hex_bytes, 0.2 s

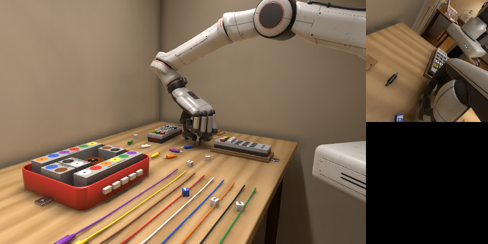R 60 270 917, 0 100 0, 85 0 -52, 0, tips 24 50 156, 26 80 158, 9 61 105, -14 57 94, -30 56 84. Base. Camera 281, 1 21 98, 100 -3 0

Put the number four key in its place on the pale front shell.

7FA83778B80480C80EFEE80B8467D68107C77C88047F07C78017FB7D58017FF7D1800800800
